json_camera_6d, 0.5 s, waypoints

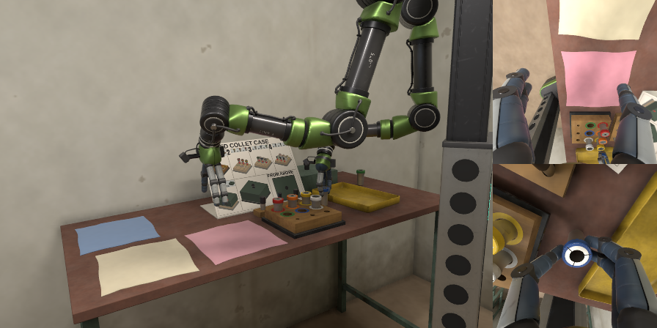R 306 109 1430, 4 98 20, 49 -20 85, 27, tips 0 -22 145, 12 23 146, -12 23 146. L -97 84 1017, 4 98 20, -40 -16 90, 126, tips 0 75 145, 12 -74 147, -12 -74 147. Base. Camera 474, -4 -98 -20
{"right": {"position": [0.306, 0.109, 1.430], "rotation": [-0.873, -0.064, 0.484, 0.487, -0.197, 0.851], "gripper": 0.027, "thumb": [0.000, -0.022, 0.145], "index": [0.012, 0.023, 0.146], "middle": [-0.012, 0.023, 0.146]}, "left": {"position": [-0.097, 0.084, 1.017], "rotation": [-0.916, 0.119, -0.383, -0.399, -0.163, 0.902], "gripper": 0.126, "thumb": [0.000, 0.075, 0.145], "index": [0.012, -0.074, 0.147], "middle": [-0.012, -0.074, 0.147]}, "base": [0.000, 0.000, 0.000]}

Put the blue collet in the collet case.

{"right": {"position": [0.299, 0.027, 1.409], "rotation": [-0.876, -0.060, 0.478, 0.480, -0.188, 0.857], "gripper": 0.012, "thumb": [0.000, -0.016, 0.143], "index": [0.012, 0.016, 0.144], "middle": [-0.012, 0.017, 0.145]}, "left": {"position": [-0.097, 0.084, 1.017], "rotation": [-0.916, 0.118, -0.383, -0.399, -0.163, 0.902], "gripper": 0.126, "thumb": [0.000, 0.075, 0.145], "index": [0.012, -0.074, 0.147], "middle": [-0.012, -0.074, 0.147]}, "base": [0.000, 0.000, 0.000]}
